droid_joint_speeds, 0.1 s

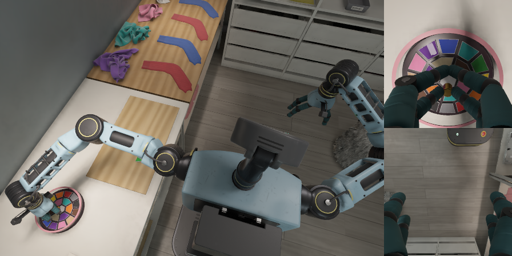R joints 105 52 -72 106 -71 115 150, 412 -212 1091, 0 0 -100, 0 100 0, 112, tips 19 -66 131, 19 66 131, -19 66 131, -19 -66 131. L joints 124 78 75 76 -102 -68 94, -178 675 842, -9 3 -100, 38 92 0, 0, tips 19 6 128, 19 -4 128, -19 -13 130, -19 12 130. Torso joints 629. Base. Camera -174 102 1791, 49 12 -86, 28 -96 2

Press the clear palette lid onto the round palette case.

[0.00, 0.00, 0.00, 0.00, 0.00, 0.00, 0.00, 0.00, 0.000, 0.000, 0.000, 0.000, 0.000, 0.000, 0.000, 0.000, 0.000, 0.000, 0.000, 0.000, 0.00, 0.02, -0.01, -0.04, 0.00, -0.01, 0.01, 1.00, 0.000, 0.000, 0.000, 0.000, 0.000, 0.000, 0.000, 0.000, 0.000, 0.000, 0.000, 0.000, 0.000, 0.000, 0.000, 0.00]
